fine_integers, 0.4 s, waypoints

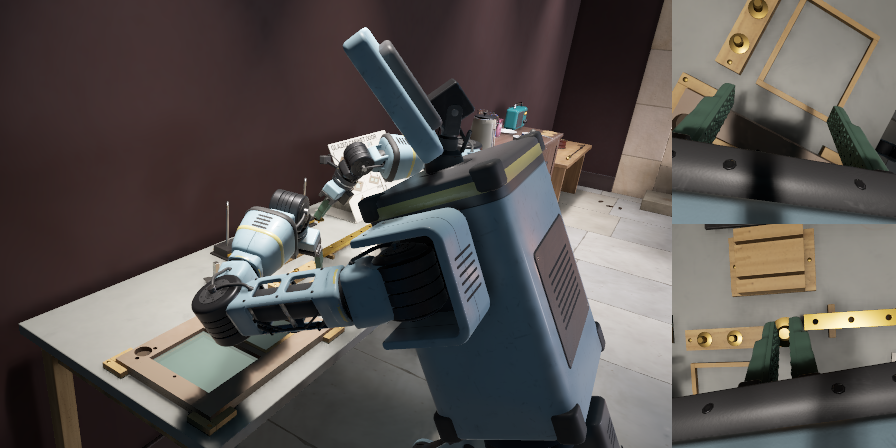R 562 -310 166, 50 4 -87, 9 -100 1, 12. L 471 -76 126, 14 -48 -86, -97 -24 -3, 90. Base. Camera -181 935 707, 45 -81 -37, -86 -51 8
56194,-31031,16640,-30160,-1437,-8050,1154,47102,-7625,12593,21719,-17197,6113,9040,0,0,0

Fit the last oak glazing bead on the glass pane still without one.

56245,-31062,16656,-30151,-1437,-8055,0,44944,-16191,11343,18931,-19777,5136,9040,-2,0,0
